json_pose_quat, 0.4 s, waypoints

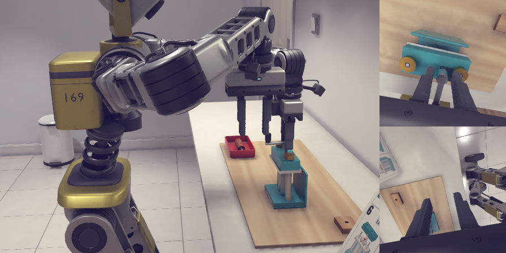R 317 -263 292, 0 0 -100, -100 1 0, 36. L 450 -23 175, 0 0 -100, -1 -100 0, 29. Base. Camera 140 -1178 581, 5 96 -29, 100 -6 -3
{"right": {"position": [0.317, -0.263, 0.292], "rotation": [0.002, 0.704, -0.711, -0.001], "gripper": 0.036}, "left": {"position": [0.450, -0.023, 0.175], "rotation": [0.000, 1.000, -0.007, 0.001], "gripper": 0.029}, "base": [0.000, 0.000, 0.000]}

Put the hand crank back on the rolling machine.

{"right": {"position": [0.316, -0.263, 0.292]}, "left": {"position": [0.450, -0.023, 0.180], "rotation": [0.000, 1.000, -0.007, -0.001]}}
